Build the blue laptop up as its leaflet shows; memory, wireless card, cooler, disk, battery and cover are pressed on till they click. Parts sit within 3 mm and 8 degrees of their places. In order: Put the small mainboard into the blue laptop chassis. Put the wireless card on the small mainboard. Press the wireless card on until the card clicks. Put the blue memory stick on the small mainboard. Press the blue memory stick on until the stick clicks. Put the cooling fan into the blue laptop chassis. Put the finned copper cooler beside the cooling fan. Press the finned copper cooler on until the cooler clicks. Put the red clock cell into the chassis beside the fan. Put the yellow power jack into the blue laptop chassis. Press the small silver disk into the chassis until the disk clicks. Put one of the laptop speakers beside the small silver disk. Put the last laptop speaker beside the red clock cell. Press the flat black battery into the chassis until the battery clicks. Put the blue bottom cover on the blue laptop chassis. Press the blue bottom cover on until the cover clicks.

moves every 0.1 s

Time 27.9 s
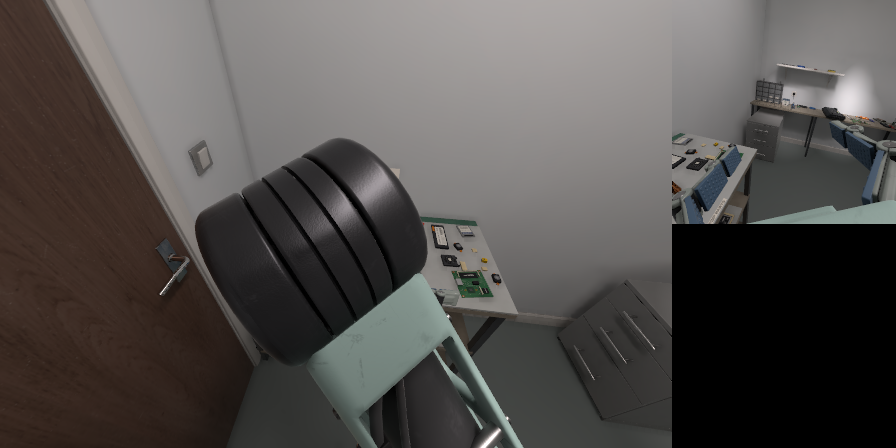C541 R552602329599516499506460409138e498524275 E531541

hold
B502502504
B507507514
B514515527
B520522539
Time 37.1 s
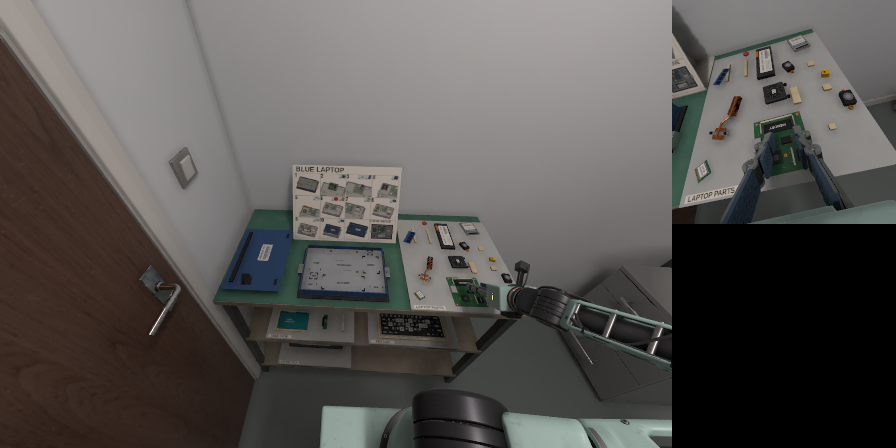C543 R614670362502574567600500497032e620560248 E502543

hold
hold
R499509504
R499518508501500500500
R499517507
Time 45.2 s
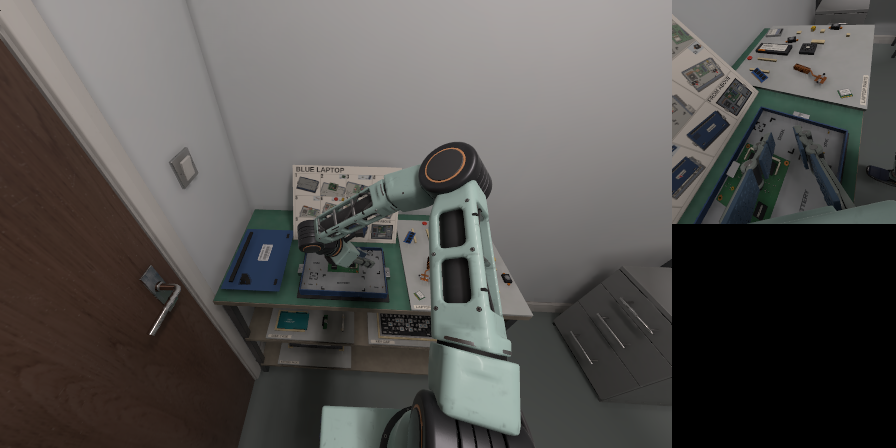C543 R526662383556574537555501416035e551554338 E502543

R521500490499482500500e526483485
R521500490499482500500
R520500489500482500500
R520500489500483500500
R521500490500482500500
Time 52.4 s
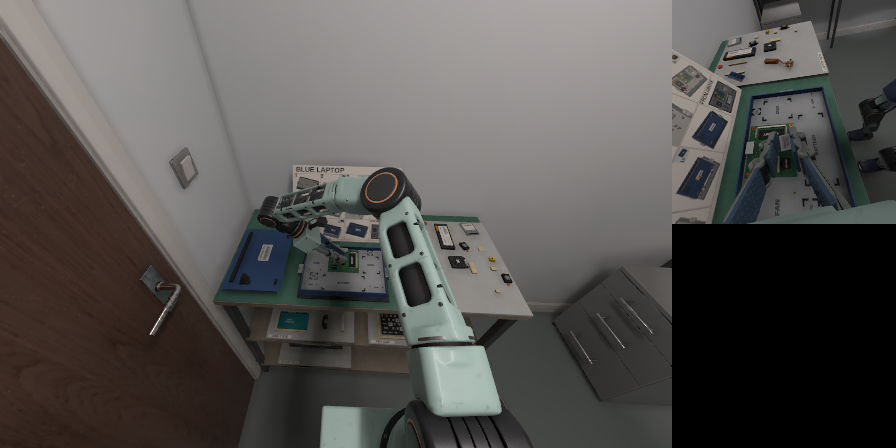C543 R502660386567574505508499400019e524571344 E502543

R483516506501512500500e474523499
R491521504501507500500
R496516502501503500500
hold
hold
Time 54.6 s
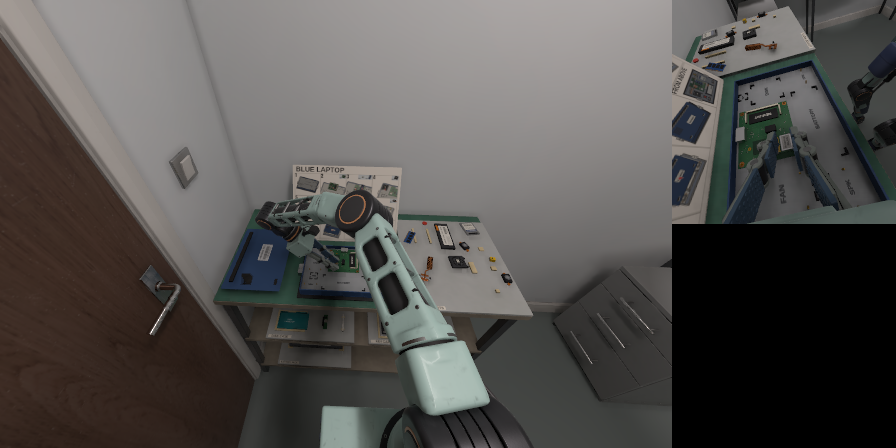C543 R497673388566575497495500400023e515582344 E502543

R500497500
R500495500500500499484
hold
R500500500
R501502500
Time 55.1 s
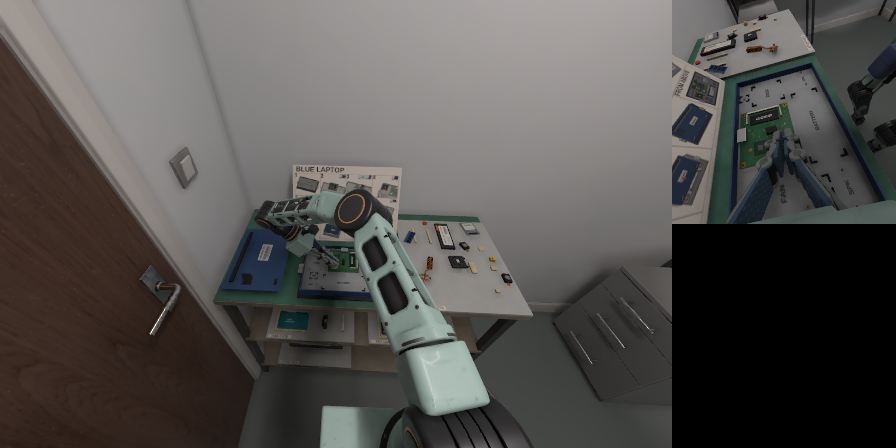C543 R497672388567574497495500400004e514581344 E502543

R501504499
R500505500
R500506500
hold
hold
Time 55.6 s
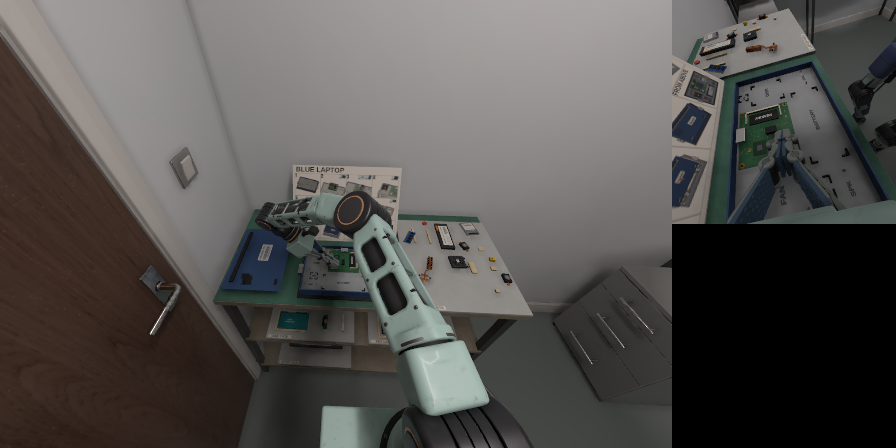C543 R497673388567574497495500400000e514582344 E502543

R501507499
R502509499
R503511499
R504513499
R504513499
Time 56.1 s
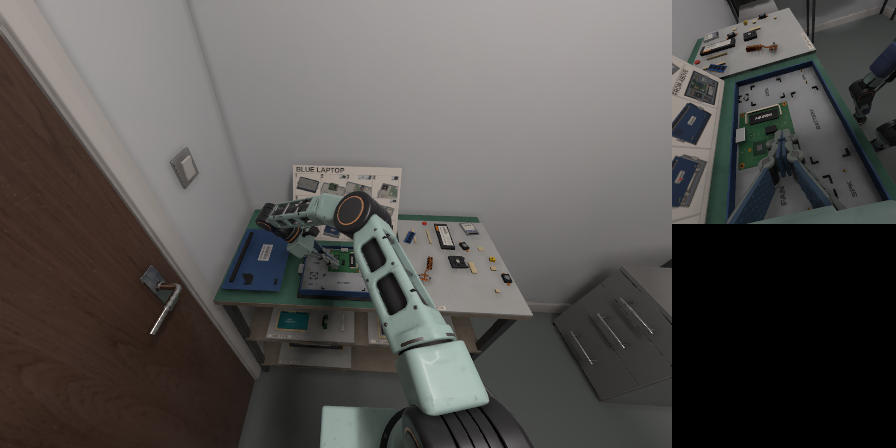C543 R497673389567574497495501400000e514583345 E502543

R503513499
R501508499
R499504499
R499503499
hold
hold
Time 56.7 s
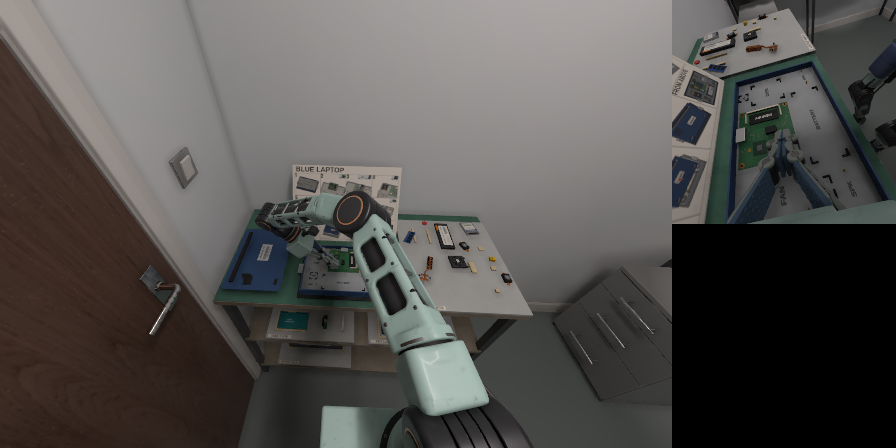C543 R497673388567574497495500400000e514582344 E502543

R499495499e504498501
R500486500500499501510
R507475503500494500500
R514471506500489500500
R519479508499485500500
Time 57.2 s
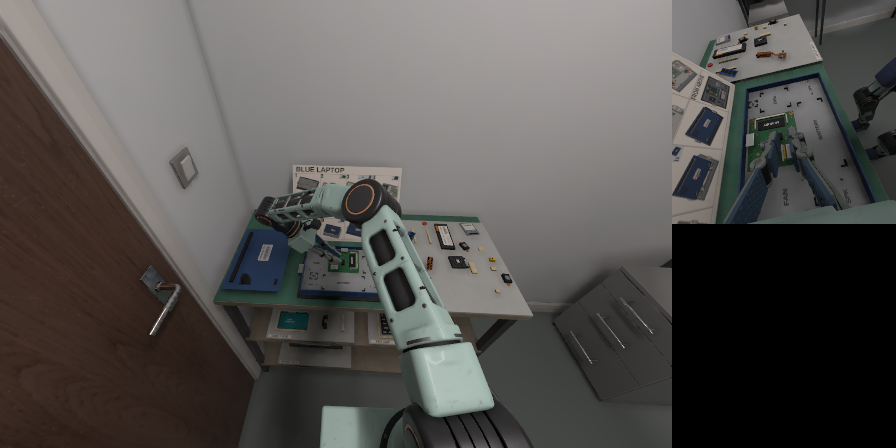C543 R499666389567574501502500400016e519574344 E502543

R521490509499482500540e528478499
R522497510499481500540
R522500510499481501540
R522500510499481500539
R522500509499481500500
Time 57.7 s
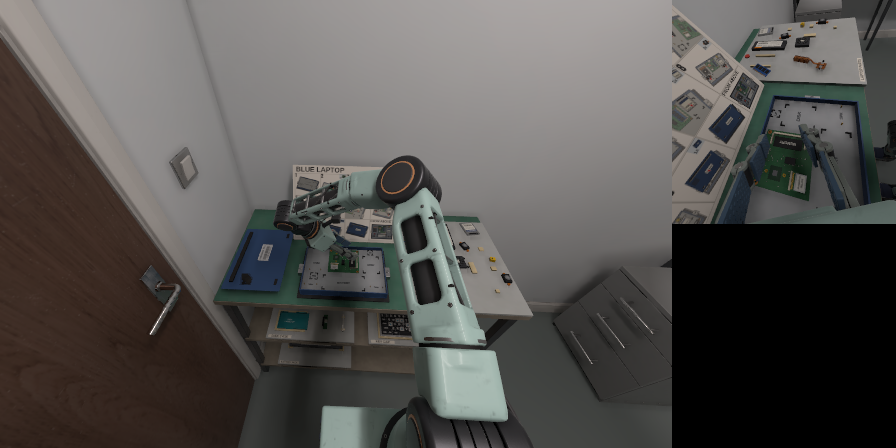C543 R511661394562575523536499407054e534562342 E502543

R521500509499481500500
R522500510499481500500e531485492
R522500510499481500500e532487491
R521500509499481500500
R522501509499481500500
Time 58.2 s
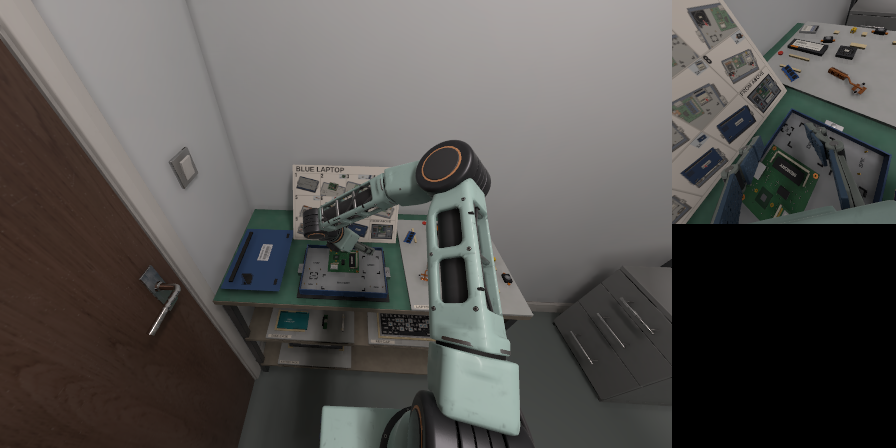C543 R523661400549575545569498428072e550553338 E502543

R522500510499481500500
R521500510499482500500
R521500509499481500500e531490485
R521500509499481500500e533491483
R521501509499481501500
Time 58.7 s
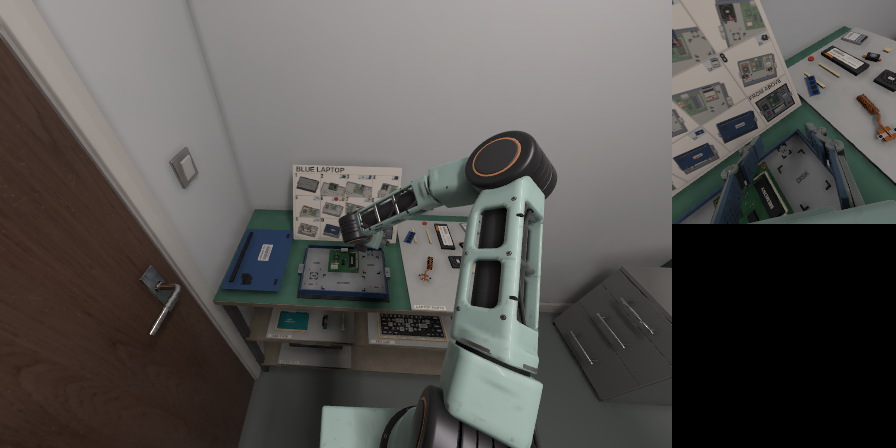C543 R535661405531576558590496457072e566547330 E502543

R521501509500481500500
R522500509500481500500
R521500509499481500500
R521500509499481500500
R521500509500481500500
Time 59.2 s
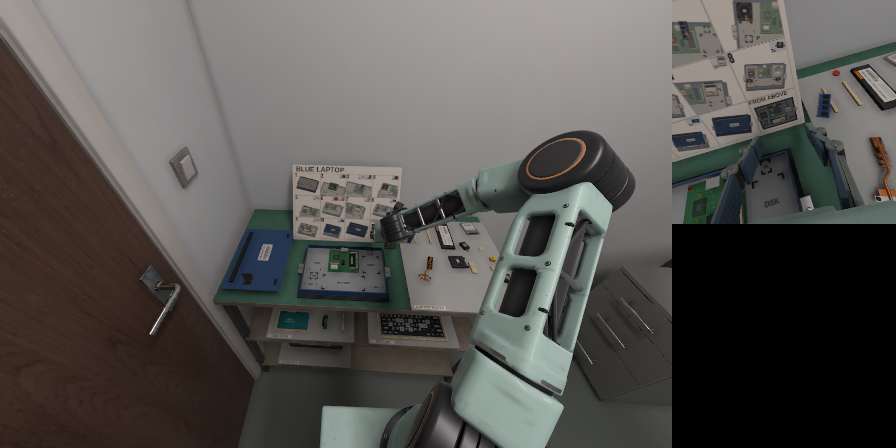C543 R547661410508576564600495492072e579543320 E502543

R521500509500481500500
R521500509500481500500
R522500509500481500500
R521501508500481500500
R521501509500480500500
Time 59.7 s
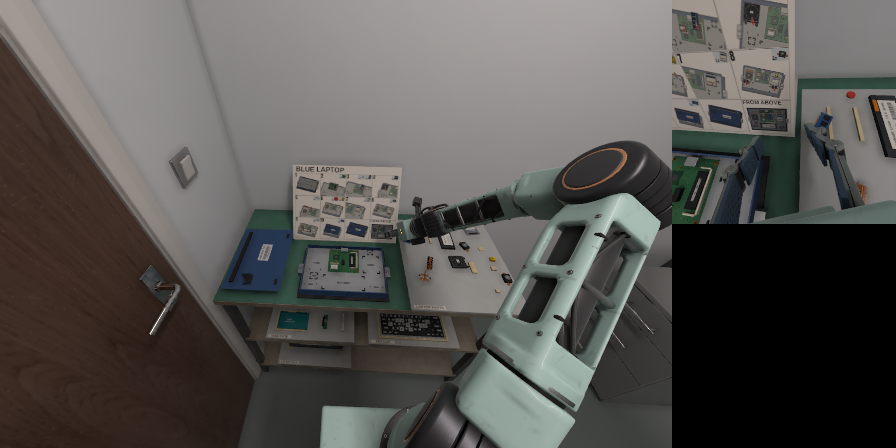C543 R557661415488576564597495525072e587544314 E502543

R521501509500481500500e502504502
R521500509500481500500e497505507
R520498510500481499500e494508511
R521500508500481499500e492511515
R521500508500480500500e494517517
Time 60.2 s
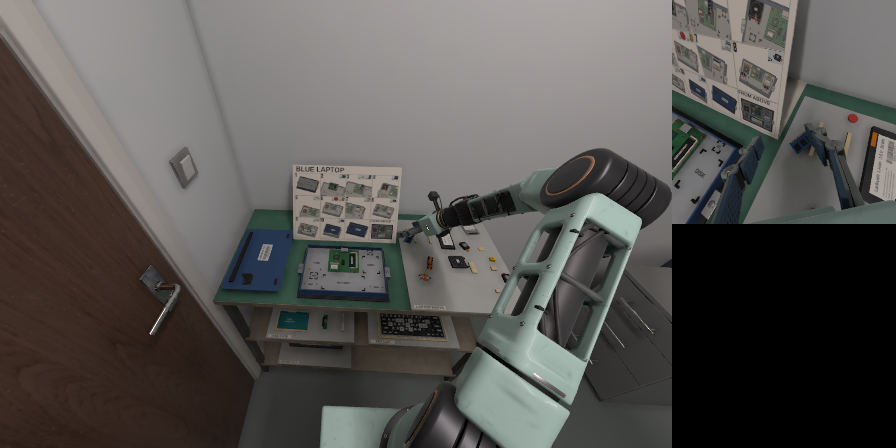C543 R570661420465577554579494561072e586548319 E502543

R521501509500480500500e496524518
R521505508500482499500e497531520
R520509508501482499500e496538521
R514517506501487500500e499539517
R509522504500492500500e498534512
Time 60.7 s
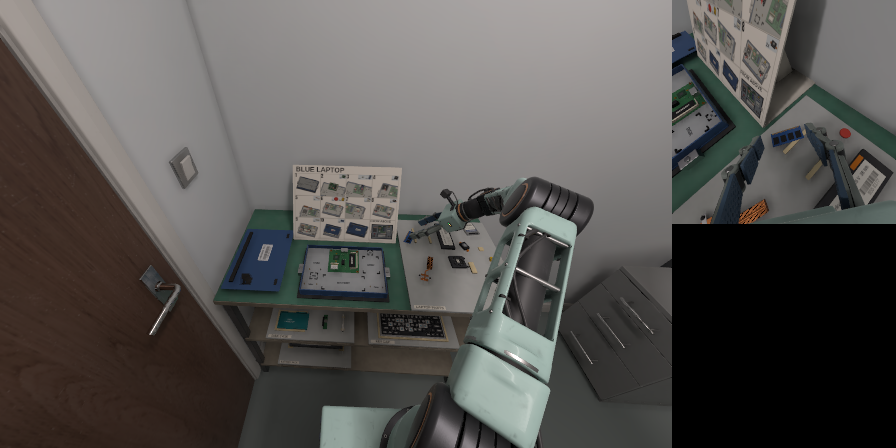C543 R581666424449577539555493584072e584566329 E502543

R504515502
hold
R500499500501500499500
hold
R500500500500500500500
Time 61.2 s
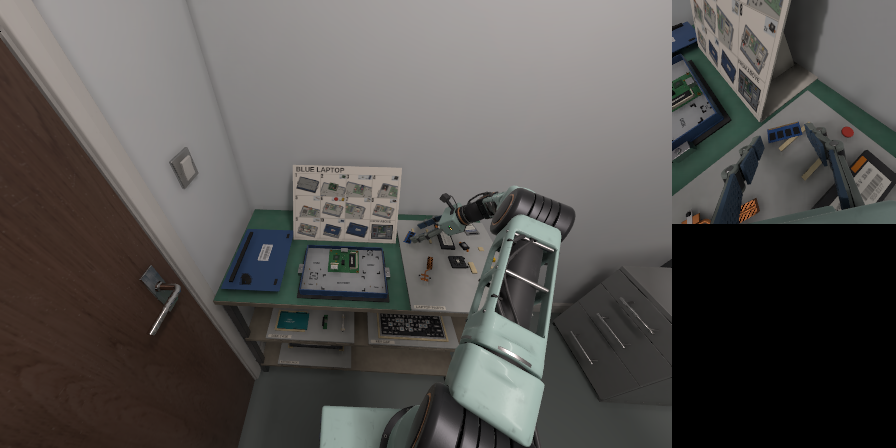C543 R582670425449577538552493585072e584571330 E502543

hold
hold
R495509503
R491517506501500501500
R491518506
R495511504
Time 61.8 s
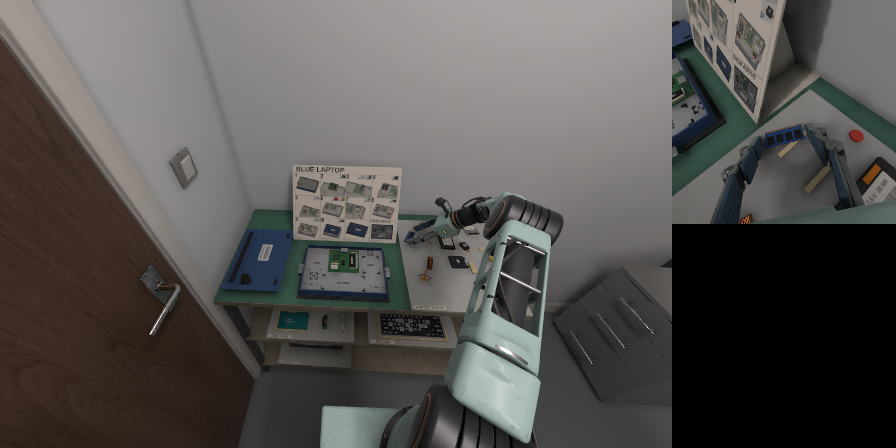C543 R579676426448576538552493585072e583576332 E502543

R497505501
R499502500
hold
R500500500500500500493
hold
hold
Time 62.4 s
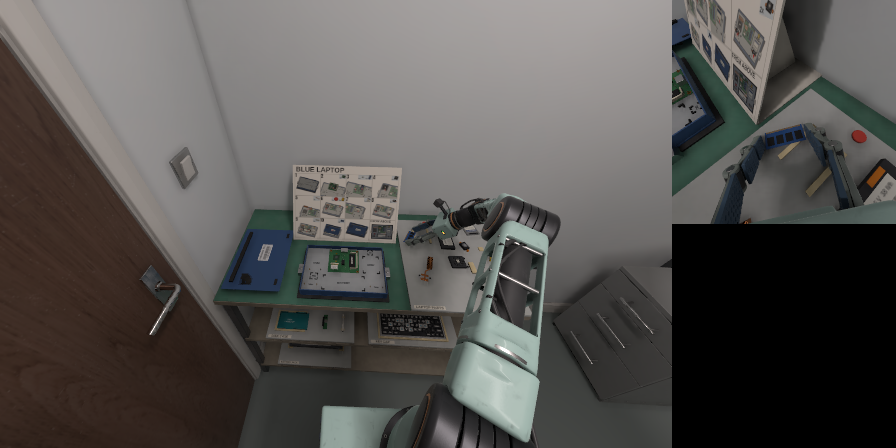C543 R578676427448576538552492585067e583577332 E502543

hold
hold
hold
R500492500
R500483500
R497471496500504500500
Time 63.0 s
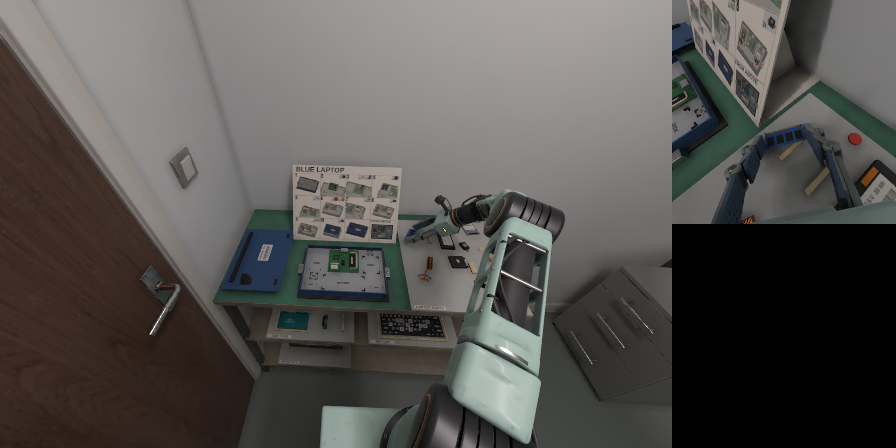C543 R578672426448576539552492585067e583574332 E502543

R492465490500508500500
R488470485500513500500
R485483482500517501500
R483493481500518502500e501462477
R482498482500517501500e505472479
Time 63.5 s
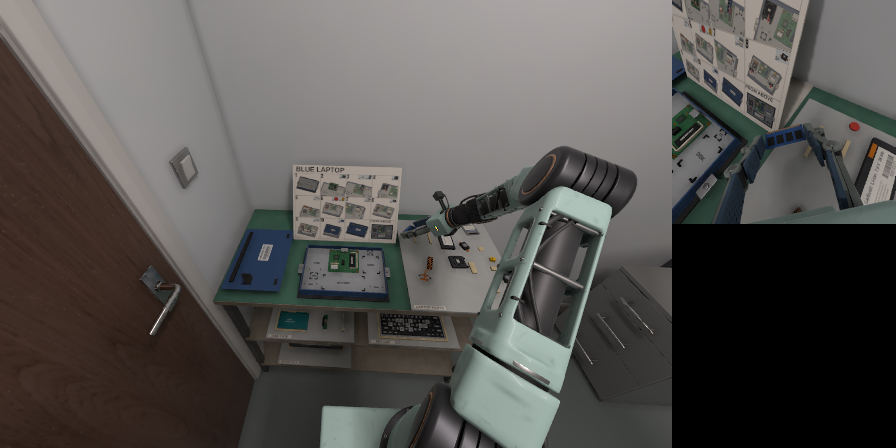C543 R571660418460575553574493566067e581548322 E502543

R482500484500518501500e507479480
R483501486500518501500
R485503488499515501500
R486504489499513501500
R486504490499512501500e564546464
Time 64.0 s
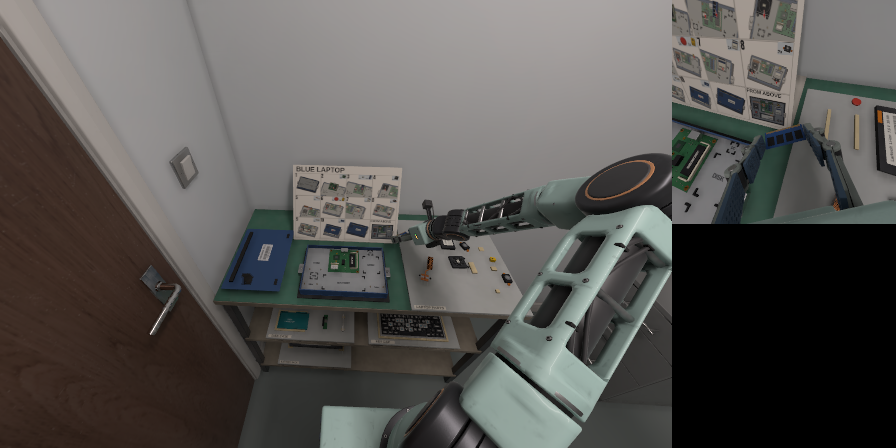C543 R562662411477575561591494542067e593545310 E502543

R487499490500514501500e560560466
R485495493502517501500e538552479
R483495495503519501500e517540496
R484498495502519501500e505530507
R484500495501519501500
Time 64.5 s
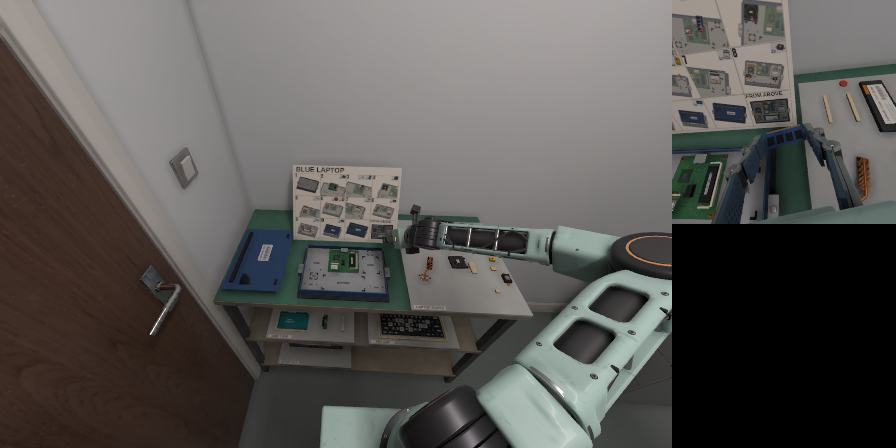C543 R554661407497574567599496510067e611569302 E502543

R483500495501519500500
R483500495501518500500
R484500495501518500500e483515527
R485500496501518500500e479515529
R484501496501519500500e475512531
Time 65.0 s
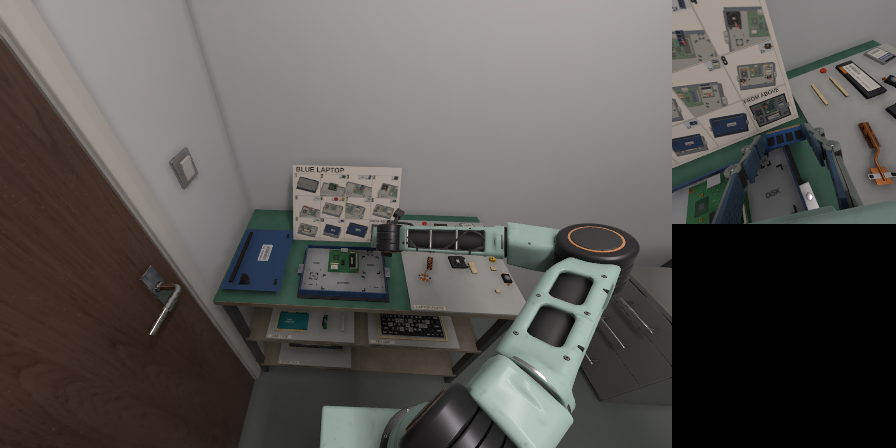C543 R546661404517573566598496479067e603578315 E502543

R484500497501519500500e472511531
R484500498501518500500e468512531
R484500497501519500500e468511529
R484500498501518499500e466510527
R484500498501518499500e465512525
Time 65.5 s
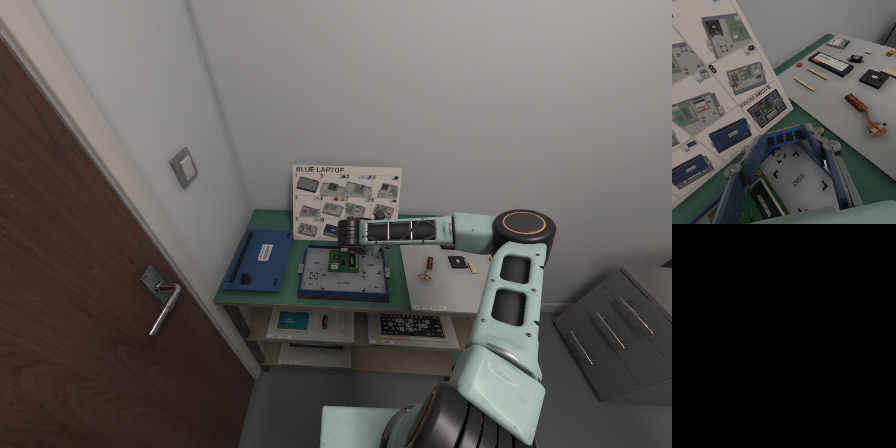C543 R536661403541571556582497443067e587583331 E502543

R484500498501518500500e463509523
R484500498501519500500e459498522
R484500497501519499500e456488520
R484500497501518499500e455485517
R484499498501518499500e454486514
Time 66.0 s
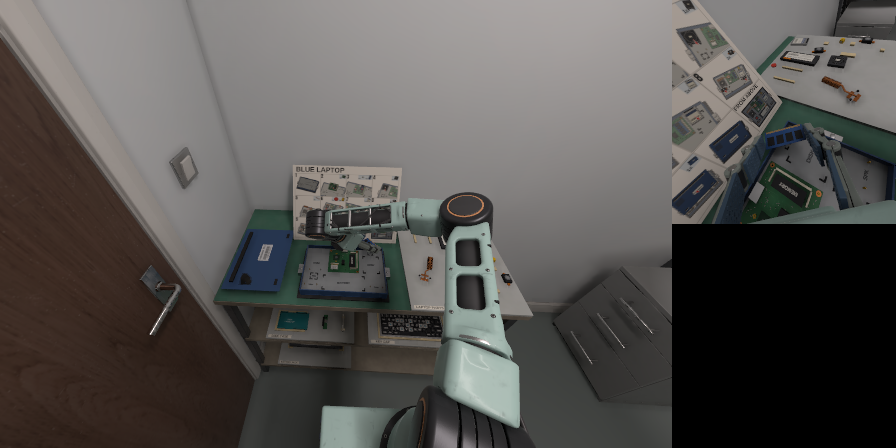C543 R527661401559570540557498418067e565582342 E502543

R484499498501519500500e455487511
R484500497501518500500e456488508
R484499496501518499500e455491506
R483499496501518499500e456495504
R483500496501519499500e456496501
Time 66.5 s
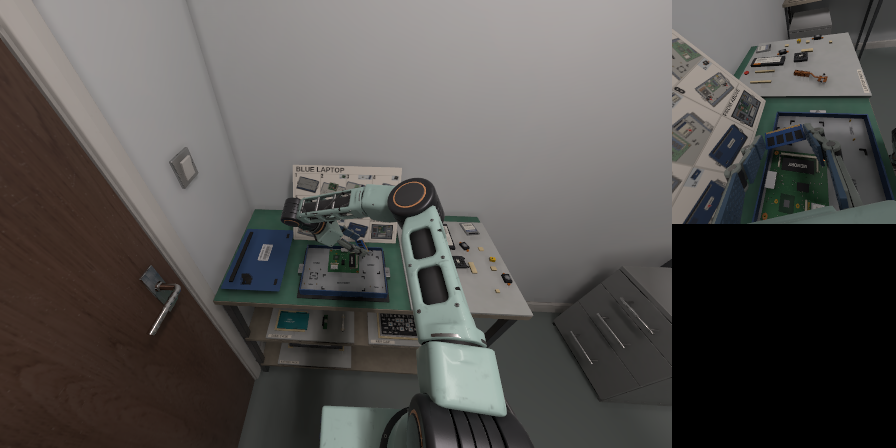C543 R518661399571569518525499403067e540577346 E502543

R484501495501518500500e459499500
R483505494501518500500e459505499
R485509494501517499500e462512498
R489517495501512499500e469515498
R493521497501507500500e478513498
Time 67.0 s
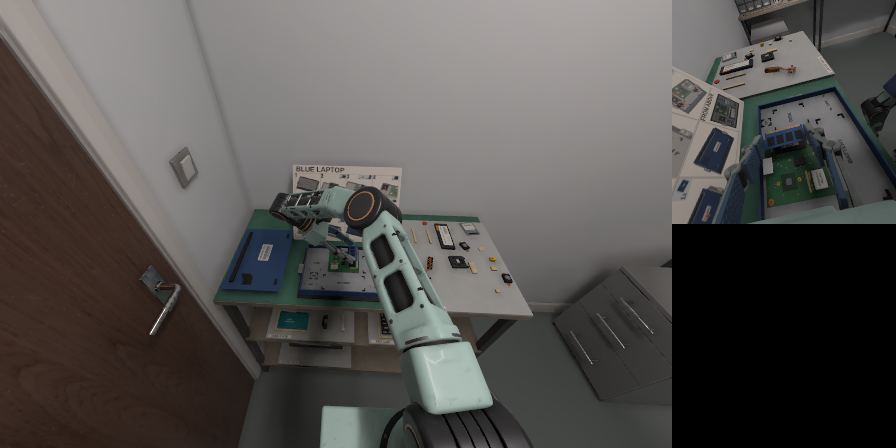C543 R511666396574568497496500400067e519580345 E502543

R497514499
hold
R501500500500500500500
hold
R500500500
R499501500
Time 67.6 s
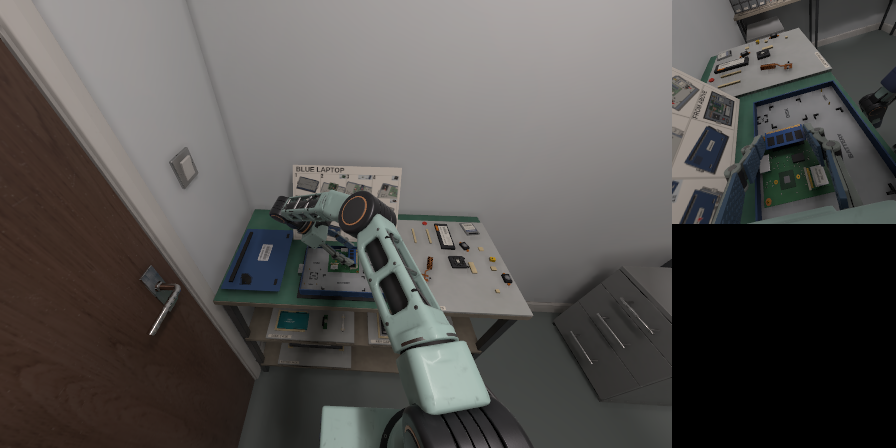C543 R510669396573568496494500400067e516583345 E502543

R499505500
R499509500500499499500
R500509499
R500508499
R500506500
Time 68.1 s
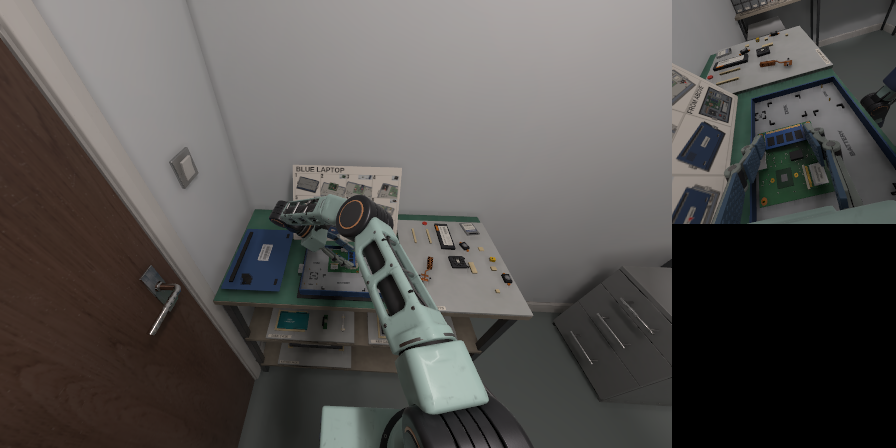C543 R510673396574567497495501400067e515585345 E502543

R500506500
hold
hold
R499501500499500501510
hold
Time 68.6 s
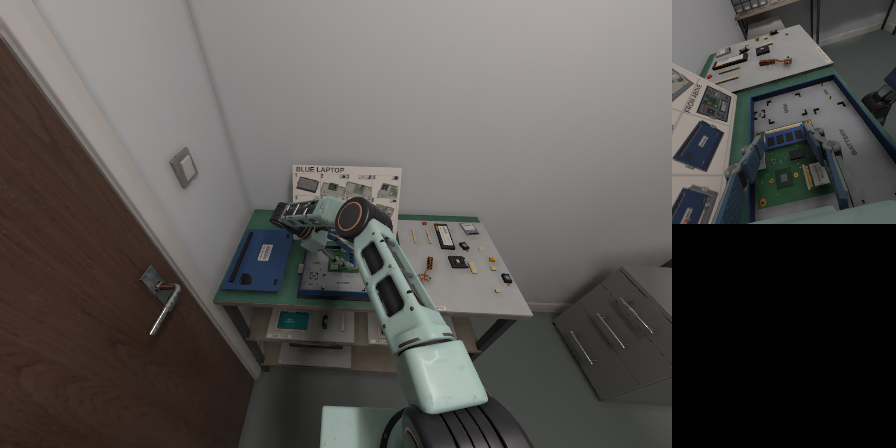C543 R510674396574567497495501400067e515586345 E502543

hold
R500500500500500500500
hold
hold
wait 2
R500497500
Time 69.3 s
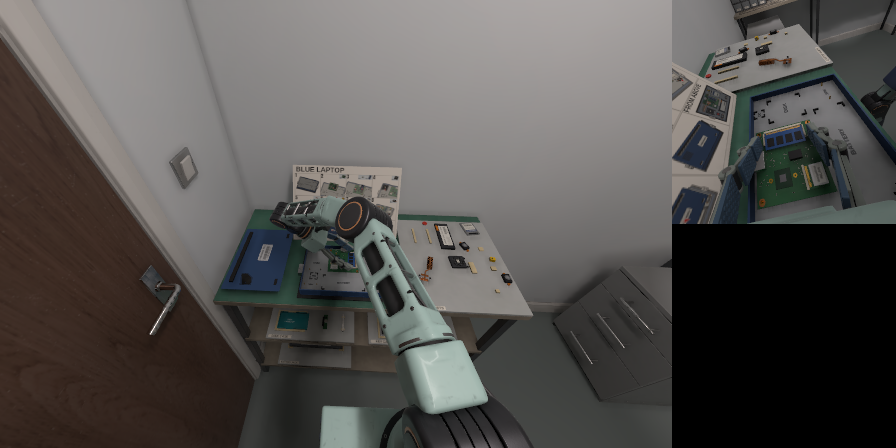C543 R510674396574567496495500400077e515586345 E502543

R501495501500500500460
R504496501500500501460
R506498500500500501460
R505499500500500501460
R501501500500500500460
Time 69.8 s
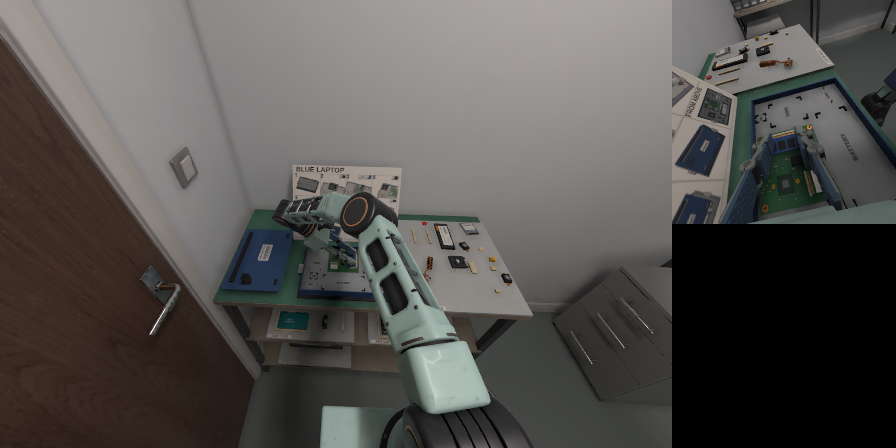C543 R512672396573568497495500400030e517584345 E502543

R500503500499500500469
R500505500
R500506500500500500500
R500506500
hold
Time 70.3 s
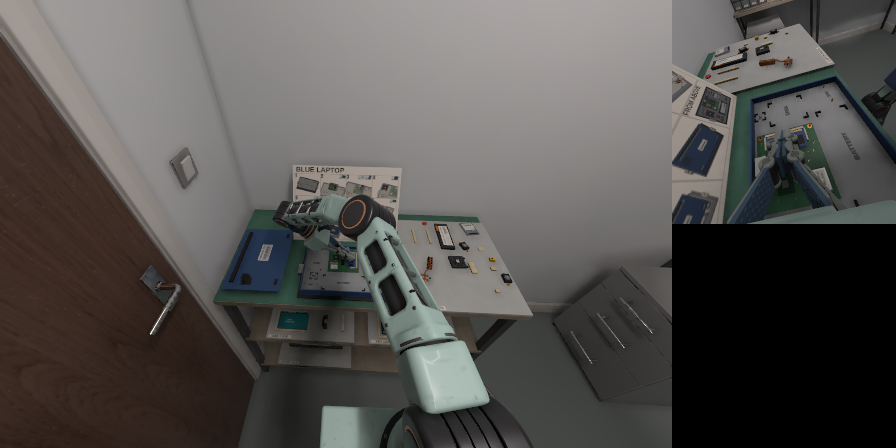C543 R512674397573568496495500400000e516585345 E502543

hold
R501508500
R503511500
R504514499
R505516499
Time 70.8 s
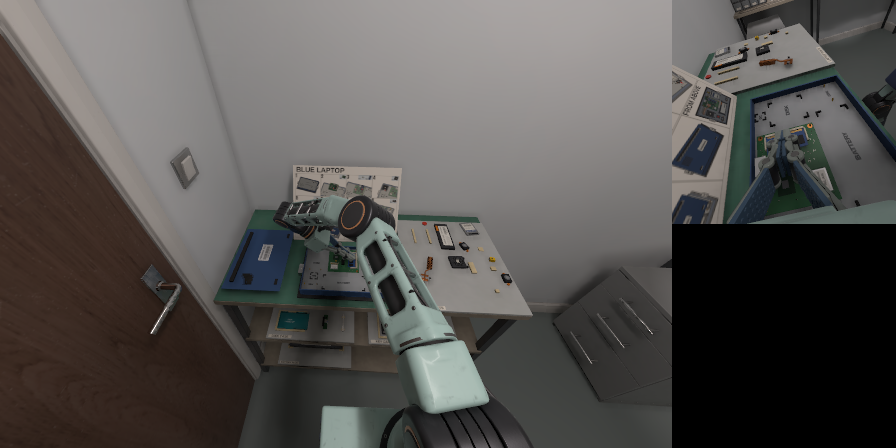C543 R512674397574568497495501400000e516586346 E502543

R505517499
R504516499
R502511499
R500505500
R499504500
hold
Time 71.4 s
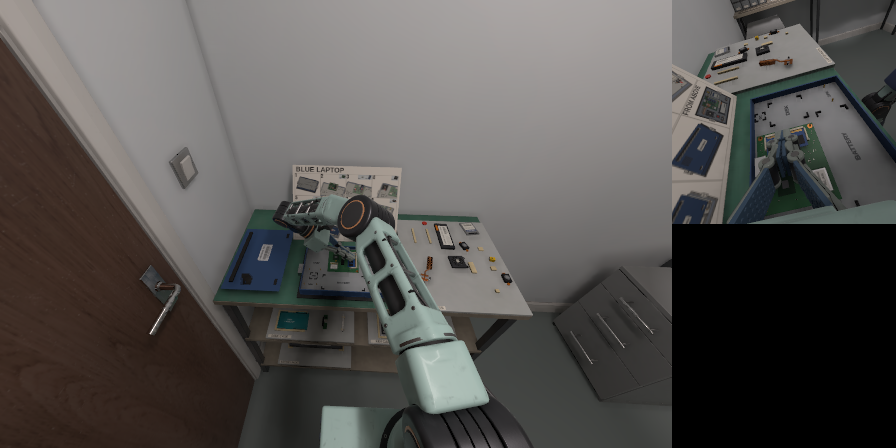C543 R512674397574568496495500400000e516585345 E502543

hold
R500497500e506498501
R501488500500499501510
R508474500500496501500
R517466499500493502500
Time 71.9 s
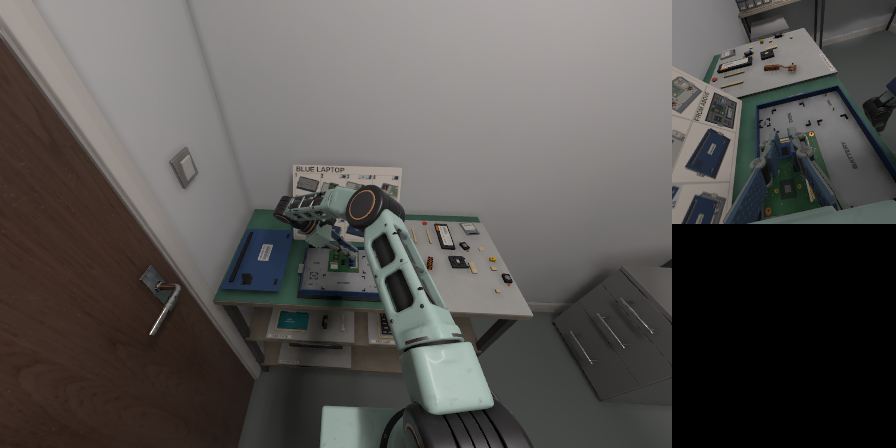C543 R514666396573569500499500400016e520580345 E502543

R528473500500488503500
R537484500499484503540e547461494
R540494500499483503540
R540499500499482503540
R539500499498482503533
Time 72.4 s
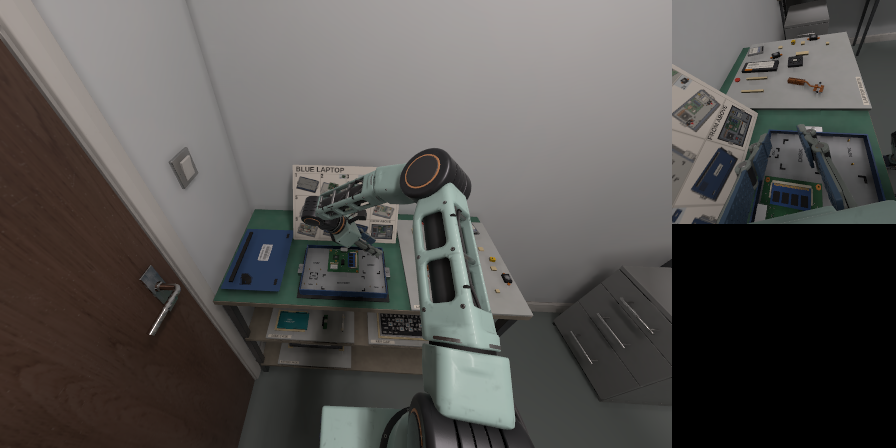C543 R534660397566572521530500405054e543559341 E502543

R540500499498482504500e544475482
R540501499498483504500e545478480
R540501499498483503500e541480478
R538500500498482503500e538481476
R540500499498482503500e538482472
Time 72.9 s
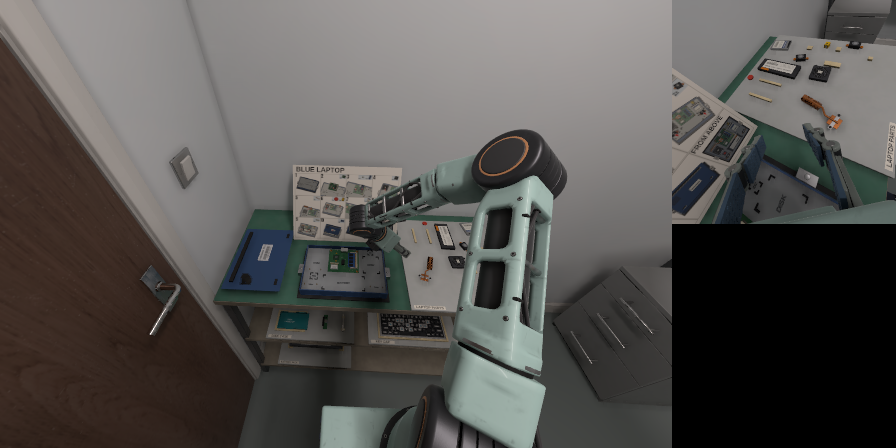C543 R554660396553576537558500418066e566546329 E502543

R540500499497483503500e535484471
R539501499497482502500e533486470
R538501499498482502500e531488470
R539501499498482503500e529490469
R539500499497483503500e525491470
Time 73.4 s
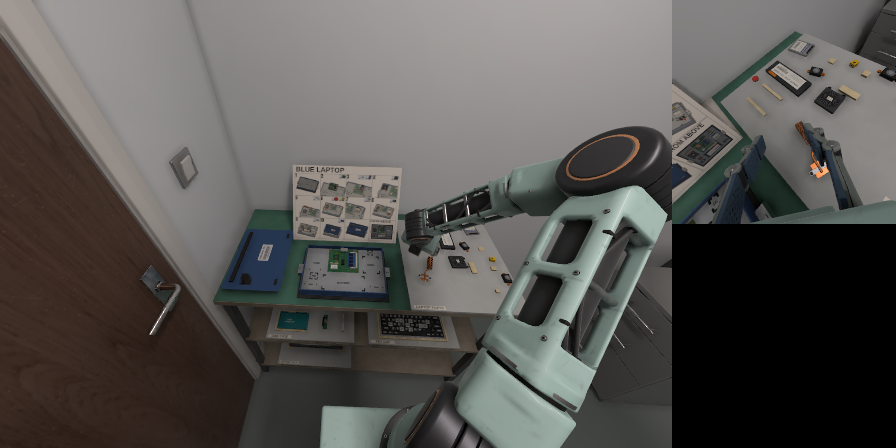C543 R575660396534580549582500442067e584539313 E502543

R538500499497483502500e521493472
R539500499497482502500e516494476
R538501499497482501500e510494482
R528500500498487501500e503495491
R518500500498491501500
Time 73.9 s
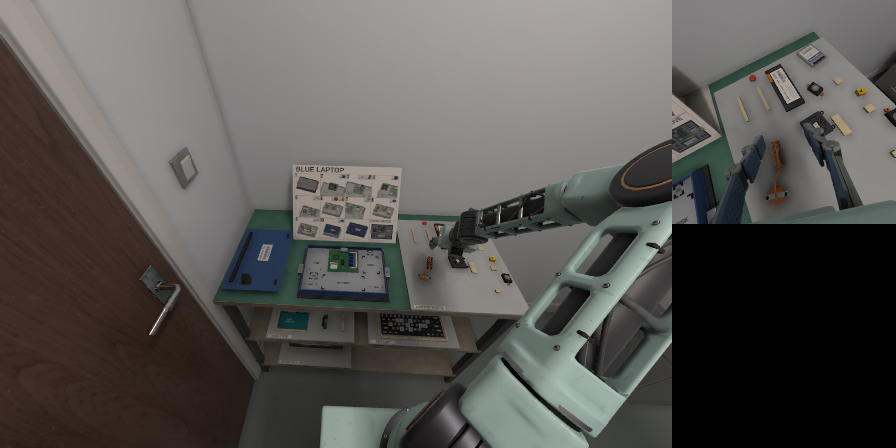C543 R596660396515584552596500471066e591535302 E502543

R514500500498493500500
R514501499498494500500e494496503
R514501498499494500500e497498502
R517502500499492500500e519511490
R520505501498490500500e548530472
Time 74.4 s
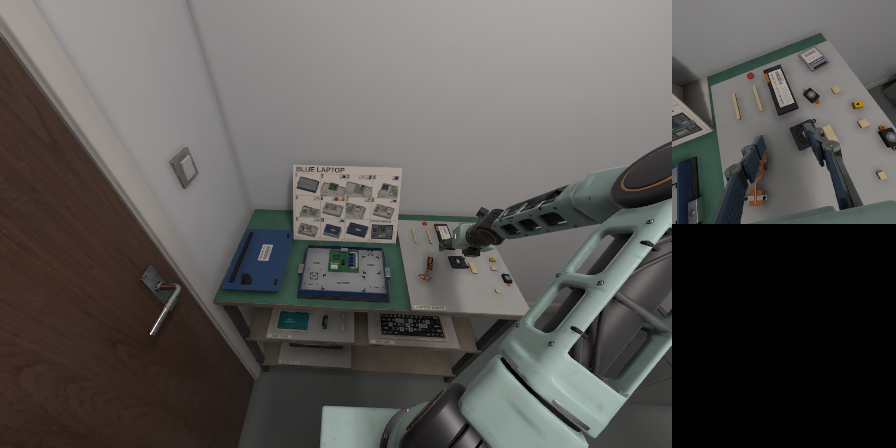C543 R604661396509585551599499484066e591535302 E502543

R524507500498489501500e557543463
R523509499499489501500e546543468
R515516499499491500500e530536482
R510518500500495500500
R505512500500498500500
